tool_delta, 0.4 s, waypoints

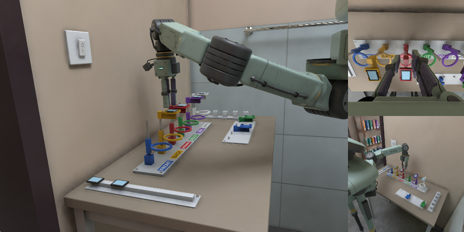R -29 156 908, 1 100 0, 37 0 93, 28. Base. Camera 324, -1 22 97, 100 5 0

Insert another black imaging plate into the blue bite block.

R500444475500500500515 B500500500
